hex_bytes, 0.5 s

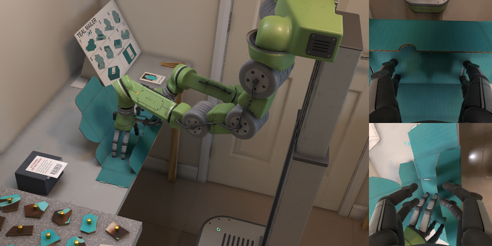R -67 1065 1427, -51 85 13, 76 52 -38, 49, tips 18 -33 147, 18 33 147, -18 27 146, -18 -33 146. L -141 1121 1322, -1 100 0, -25 0 -97, 126, tips 18 74 146, 18 -75 146, -18 -74 146, -18 74 147. Base. Camera 1135, 5 61 79, 100 -7 0

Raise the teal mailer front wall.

8A89A66F58008008009C08008008008008008008008387FE8008008008008008008008008001028047E980280080D80080080280C800800800800800800
